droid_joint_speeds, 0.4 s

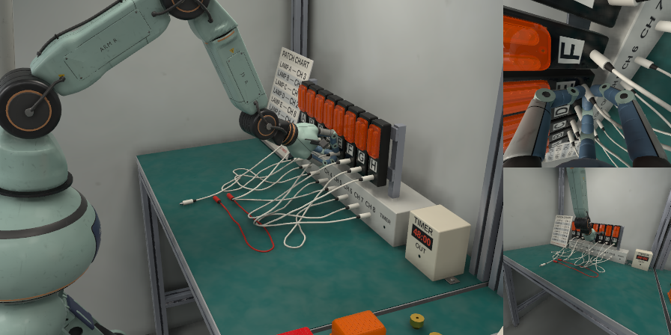R joints -2 46 103 -7 -38 -158, 684 49 138, 86 12 -50, -51 25 -82, 6, tips 0 -11 143, 10 8 146, -7 5 145. Torso joints 280. Base. Camera 23 -1136 681, 32 86 -40, 94 -35 -2

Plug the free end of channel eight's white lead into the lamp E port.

[0.00, -0.03, 0.08, 0.01, -0.05, -0.01, 0.87, 0.000, 0.002, -0.003, -0.001, 0.003, -0.002, 0.001, 0.002, 0.000, 0.000, 0.001, 0.000, 0.000]
